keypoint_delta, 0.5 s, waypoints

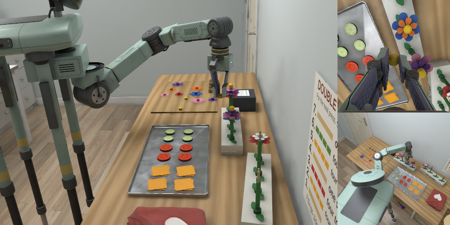R 164 463 1223, -1 100 0, 89 1 -46, 16. Base. Camera 1479, -3 40 92, 100 7 0

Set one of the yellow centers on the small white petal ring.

R575473342508501497497500503 B500500500
